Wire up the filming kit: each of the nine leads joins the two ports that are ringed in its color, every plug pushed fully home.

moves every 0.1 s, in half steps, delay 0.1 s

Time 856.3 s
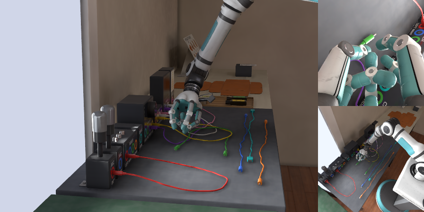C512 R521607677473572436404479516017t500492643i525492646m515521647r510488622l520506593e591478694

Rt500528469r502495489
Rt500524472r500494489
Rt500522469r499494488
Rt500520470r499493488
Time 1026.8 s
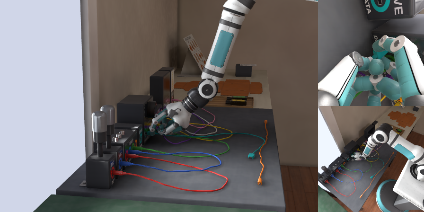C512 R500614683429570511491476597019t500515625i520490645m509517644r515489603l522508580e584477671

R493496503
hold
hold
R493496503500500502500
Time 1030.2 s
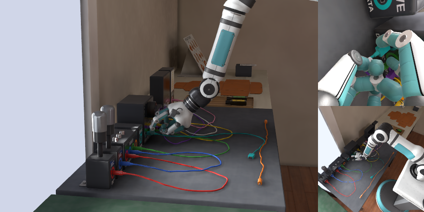C512 R503614683431572509491478597030t500514624i529487645m521529644r516489602l522508579e585475672

R510512500i501502501m498498501
Rm500499503
Ri501502501m501499504
hold
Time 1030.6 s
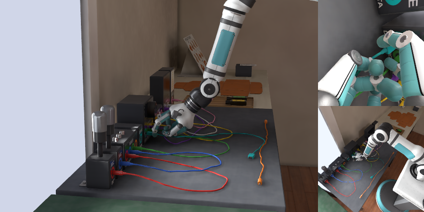C512 R504616683433574509490479597028t500514624i530488646m518527644r516489601l522508579e585476671

hold
R502500502
R502502502
R502502502
hold
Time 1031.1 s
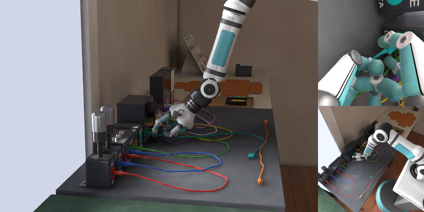C512 R505617683434574509490479597028t500514624i531490646m519526647r516488601l523508578e585476671

hold
hold
Ri490504501m494492501
hold
Ri490504501m494492501
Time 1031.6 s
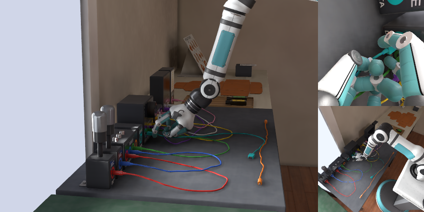C512 R505617683433574509490479597027t500514623i529490647m518525647r516488601l523508578e585476671

Ri490504500m493490499
Ri490503499m494492499
Ri493502499
hold
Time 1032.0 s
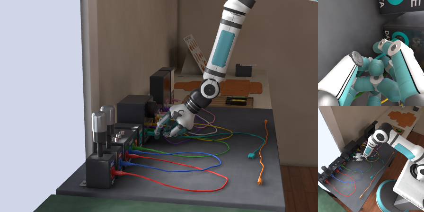C512 R505617683433574509490479597018t500515622i515495648m510513647r516488601l523508578e585476671

Ri499500499
hold
hold
R500496498501506504500
R498492498501510508500
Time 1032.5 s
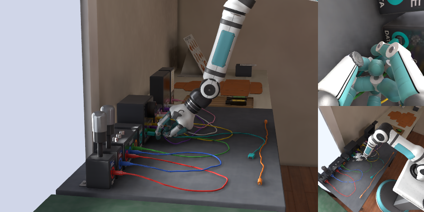C512 R504617683433574510491479597017t500515622i513496646m508512647r516488601l523508578e585476671

R495490497501508508500t500513478
R497492496500504508500
R495492497500500510500
R496494499502500510500i502501501
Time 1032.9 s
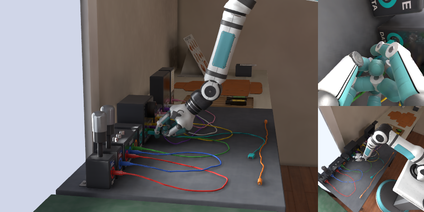C512 R503615682429569513497478597016t500515623i512495646m507511646r516488601l523508578e584477669

R494494501501500508500i504502502m502500500
R492496501501500506500i505503502m504500500
R493496503i507503503m507501501
Ri510503504m509502502
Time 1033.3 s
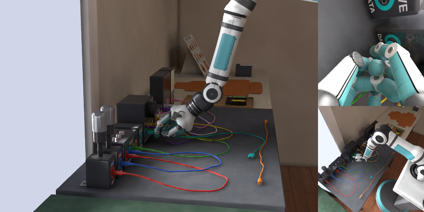C512 R503615681426566514497477597016t500516622i511495646m506511645r516488601l523508578e584478669

R493494503500500502500i513503505m511502504
R493494503i515503505m512503505
hold
R487494505
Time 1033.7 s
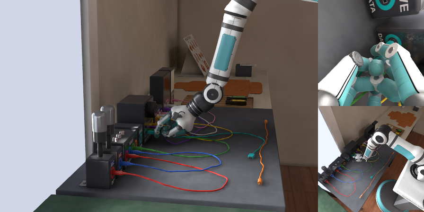C512 R503615681426566514497477597017t500516623i513496647m508511646r516488601l523508578e584478669

R483494505
R479492506
R475490507i501500500m501501500
Ri503501501m502503501
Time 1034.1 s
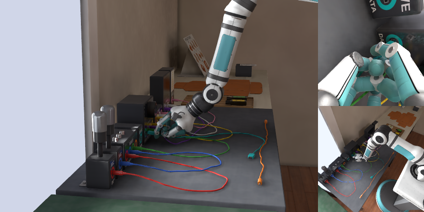C512 R502616681427566514497477597015t500516623i510495645m505509645r516488601l523508578e584479669

Ri507502502m506505503
Ri515504506m514507506
Ri521506507m520508508
Ri525509508m525508508
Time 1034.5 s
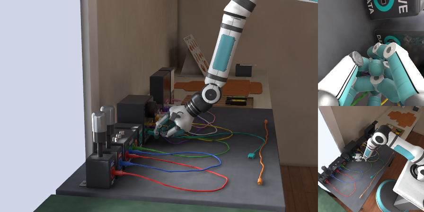C512 R502616682426566514497477597014t500516622i508494644m503510644r516488601l523508578e584479669

R481490506
R475488507
R471486508
R469484508i503501501m503501501
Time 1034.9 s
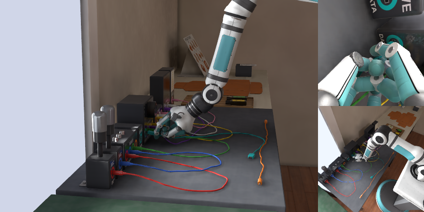C512 R502616681427567514497477597016t500516623i511495646m506511646r516488601l523508578e584479669

Ri505501502m505501502
Ri508502503m509502504
Ri518505507m518505507
R479490506i524509508m524505508
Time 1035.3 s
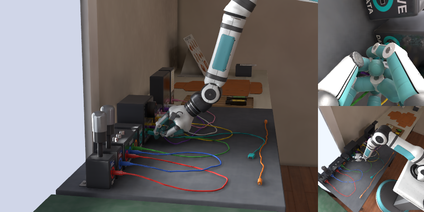C512 R501616682427566514497477597014t500516622i506493643m501509643r516488600l523508578e584479669

Ri527509508m527509508
R483490505
R487488505
R489488504
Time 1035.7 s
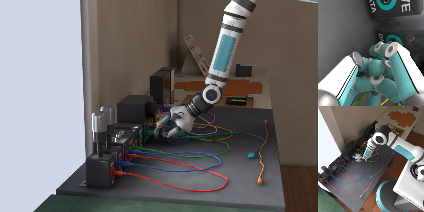C512 R503616681427567514497477597017t500516623i514495646m508512646r516488600l523508578e584479669

R493488503
R514502499499500496500i481494494m481494494
R516498499499500496500i473493491m474489491
R516498499499500494500t500512479i479494493m480492493
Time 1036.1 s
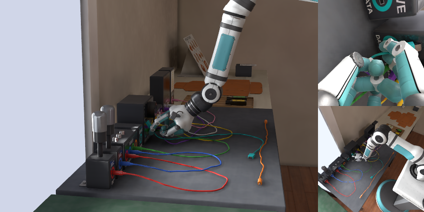C512 R502615682427566514497477597022t500516622i520497649m514515649r516488600l523508578e584478669

R512498500499500494500
Rt500512478m498499499
R502498502
hold
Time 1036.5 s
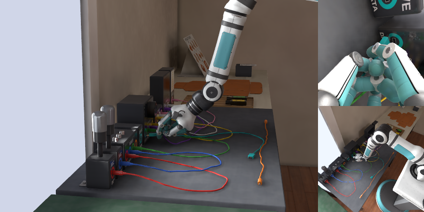C512 R504615681429569514497477597015t500516622i507493644m502509644r516488600l523508578e584477669

hold
hold
R502498502500510502500
R502498502501518506500
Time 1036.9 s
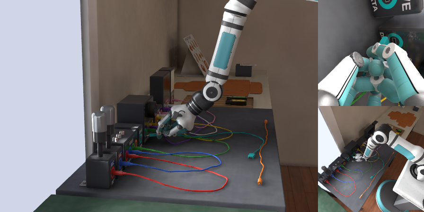C512 R504615681429569514498477597015t500516622i506493644m502510644r516488600l523508578e584477669

R502498500501520506500
R502496502501520506500
R502496502501522506500
R502498502501520506500
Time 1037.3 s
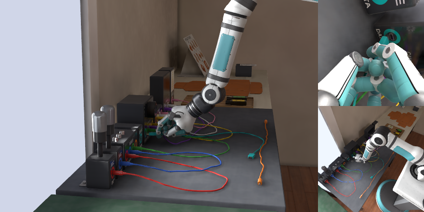C512 R504615682429566526513477596015t500516622i506493644m502509644r516488600l523508578e584478665

R502498502501512504500
hold
hold
hold
R500498500506502501500
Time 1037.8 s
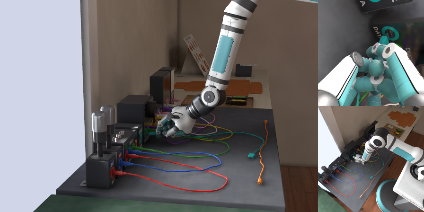C512 R504615682430564531521477595015t500516622i506493644m502510644r516488600l523508578e583479662

R498498500514504501500
R498500500518504501500
R500498500518504499500
R502498500516504499500
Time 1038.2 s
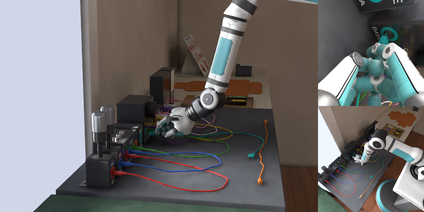C512 R503615682430560539523467592015t500516621i506493644m502510644r516488600l523508577e582482658

R500498502516504501500
hold
hold
hold
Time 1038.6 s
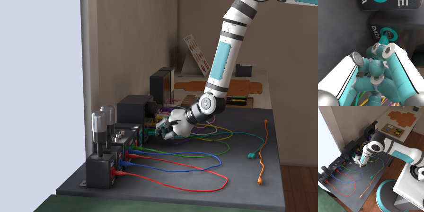C512 R503615682431556546525459588015t500516622i506493644m502510644r516488600l523508577e582484655

R503496504
R501494506
R499496504
R498498502
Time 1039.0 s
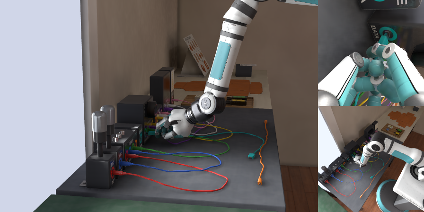C512 R503615683431556546525459588015t500516621i506493644m502510644r516488600l523508577e582484656

R498498500
hold
R496498501
R496498501i501500501
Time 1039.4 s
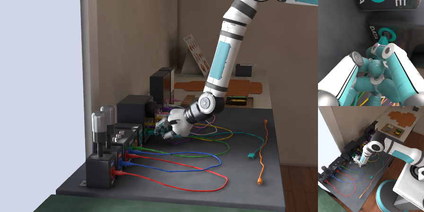C512 R502615683431556546525459588015t500516621i505493643m501510644r516488600l523508577e582484656

R496496499m500499500
R496496499i503500502
Rm501500500
hold
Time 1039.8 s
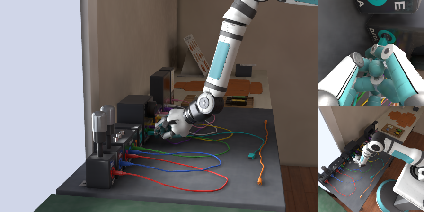C512 R501615682431556546525459588015t500516621i503493642m501510644r516488600l523508577e582484655

hold
R500496502498500500500
R504496501494502501500
R505496503492502501500
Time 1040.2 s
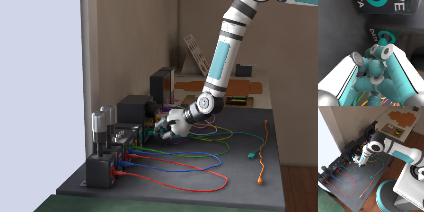C512 R501615682431557546525460588015t500516621i503493642m502510644r516488600l523508577e582484655

R505498503494500501500
R504498501496500501500
hold
hold
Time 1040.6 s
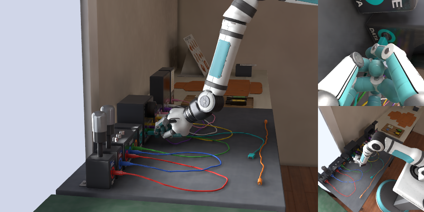C512 R502614682431558544526464589016t500517622i505493643m502510644r516488600l523508577e582483656

R502496500498500500500
R502496500496500501500
hold
hold
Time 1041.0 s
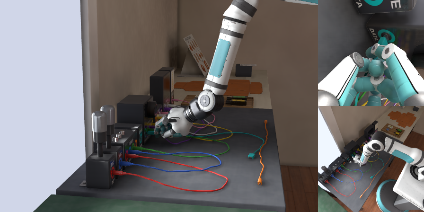C512 R502614682431559543526465590016t500517621i505493643m502510644r516488600l523508577e582482656

R500498500
hold
R498498500
R496498503
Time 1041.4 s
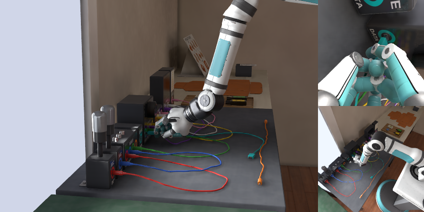C512 R502614682431559543526465590016t500516622i505493643m502510644r517488600l523508577e582482656

R496498503
R496498503
R496498503
hold
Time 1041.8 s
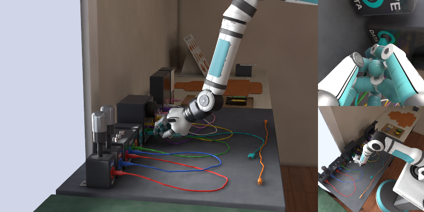C512 R501614682431559543526465590016t500517621i503493642m502510644r516488600l523508577e582483656

hold
R503498504
R507498503
R508498500
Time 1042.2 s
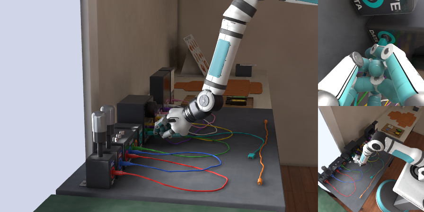C512 R502615682431559543526465590016t500517621i504493643m502510644r517488599l523508577e582483657

hold
R506498501
R504498501
hold
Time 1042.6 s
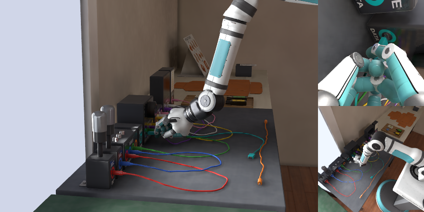C512 R502615682431559543526465590016t500517621i506493644m502510644r517488599l523508577e582482656

hold
hold
hold
R504496501
R504496499
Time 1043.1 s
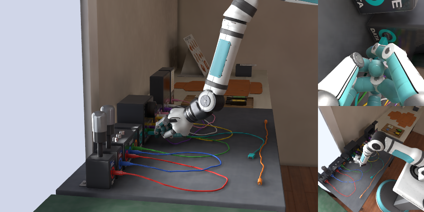C512 R502615682431559543526465590016t500517621i506493644m502510644r517488599l523508577e582482656

hold
R500498500
R498498500
R496498503
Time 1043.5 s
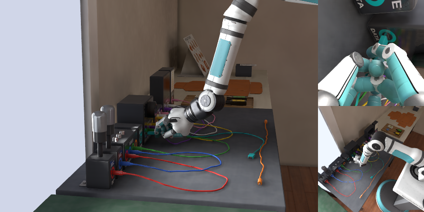C512 R502614681431559543526465590016t500517621i506493644m502510644r517488599l523508577e582482656

R496498503
R497498505
R496498503
R496498503
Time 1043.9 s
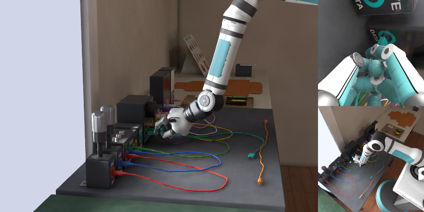C512 R502614681431559543526465590016t500517620i503493642m502510644r517487599l523508577e582483656

hold
hold
R502496502
R508496500
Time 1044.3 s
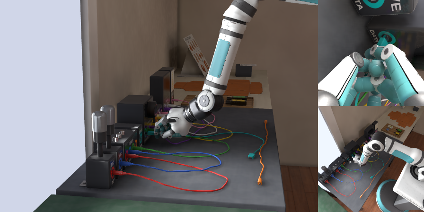C512 R502614681431559543526465590016t500517620i503493642m502510644r517487599l523508577e582483656

R511498502
R509498502
R507498505
hold
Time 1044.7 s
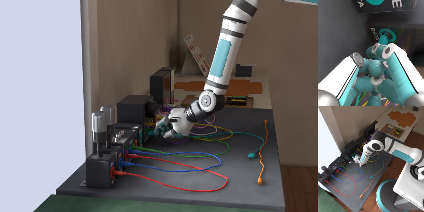C512 R503614682431559543526465590016t500517621i506493644m502510644r517487599l523508577e582482656

R503498504
hold
hold
hold
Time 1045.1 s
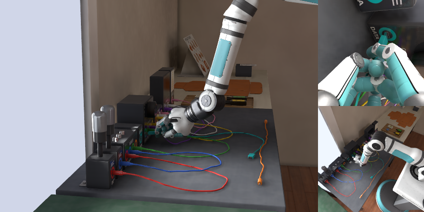C512 R503614682431559543526465590016t500517620i506493644m502510644r517487599l523508577e582482657

R503498504506500501500
R503498504514502501500
R502500502519502503500
R503500504516502501500
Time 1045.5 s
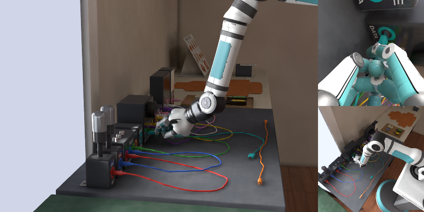C512 R503614682431554548527458587017t500517621i506493644m502510644r517487599l523508577e582485654

R503500504510502500500
R502498502
hold
hold
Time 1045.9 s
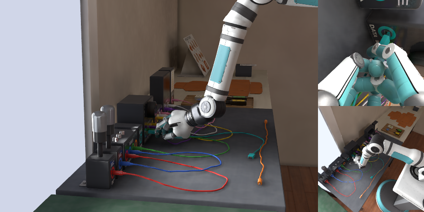C512 R503615683432552551528454584017t500518620i506493644m502510644r517487599l523508577e582486653

hold
hold
hold
hold
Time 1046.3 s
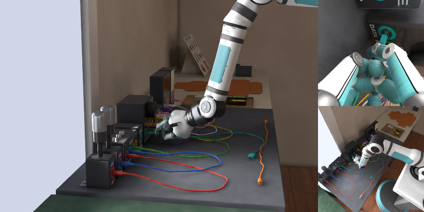C512 R503615683432552551528454584017t500518620i506493644m502510644r517487598l523508576e582486653

R502502502
R505506503
hold
R502500502
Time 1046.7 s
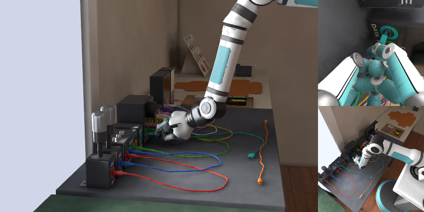C512 R503616683432552551528454584017t500518620i506493644m502510644r517487598l523508576e581487653

hold
hold
R511498496497496496500
R522500490495492493500
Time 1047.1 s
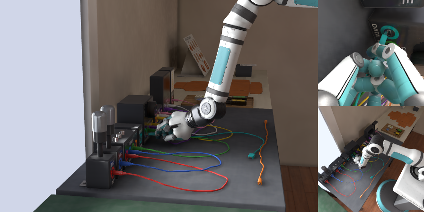C512 R504616682432553550526454585017t500518619i506493644m502510644r517487598l523508576e582486654

R530502486492490491500
R532506484490488490500
R531506482490488488500
R531508482490488488500
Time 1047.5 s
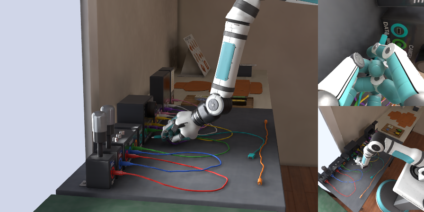C512 R510617679432560542517458589017t500518620i506493644m502510644r517487598l523508576e582483654

R529508482490488490500
R526510485488488490500
R517508491486490492500
R509508496487494496500
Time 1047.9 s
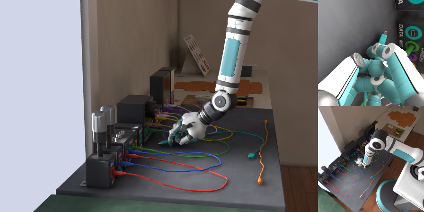C512 R515620675434568531506464593017t500518619i506493644m502510644r517487598l523508576e583479656

R508506499
hold
hold
R502500502
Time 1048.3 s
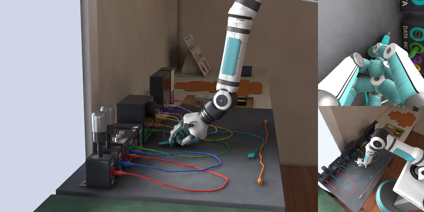C512 R516621674434570526504468595017t500518620i508495645m502510644r517487598l523508576e583478658

hold
Ri510497500m511508502
Rm509506500
Ri510497500m509506500
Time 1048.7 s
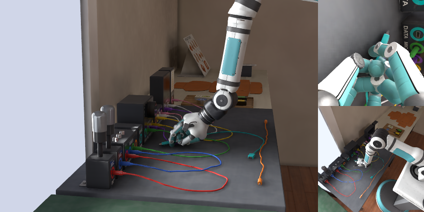C512 R516621674434570526504468595022t500518619i514493644m509514645r517487598l523508576e583478658

Ri510497499m508509501
Ri510497499m509511502
Ri511497500m508512502
Ri513497502
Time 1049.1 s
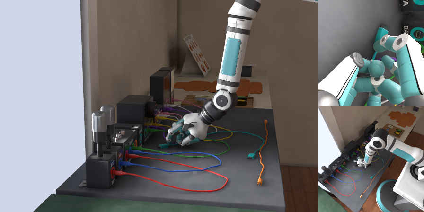C512 R516621674434570527504468595031t500518620i525489643m519525646r517487598l523508576e583478658

Ri510499502
Ri506500502
hold
Ri501500501
hold
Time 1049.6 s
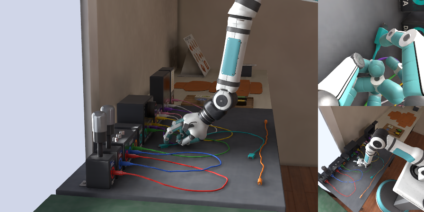C512 R516621674434570527504468595035t500518620i535488646m521530647r517487598l523508576e583478658

hold
R502482502500498500500
R502466502498494500500
R505464505496486499500
R509472506495480497500
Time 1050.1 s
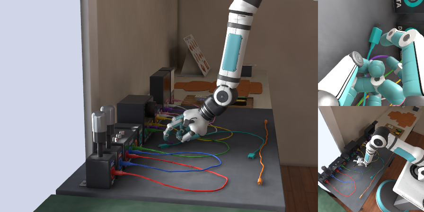C512 R516616674433571522499469595034t500518620i535488646m521530647r517487597l523508576e585473660

R511476506493472495500
R511478506491468496500
R512480510491468496500
R510480508493468495500
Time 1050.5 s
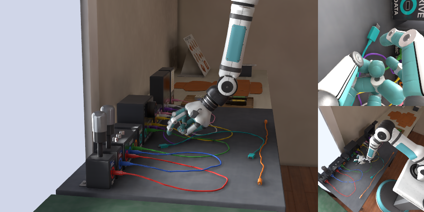C512 R518612675432573506480474594034t500517620i535488646m521530647r517487597l523508575e587468667

R512484508495468493500
R509484506495472495500
R507488505495480497500
R505490503497486496500
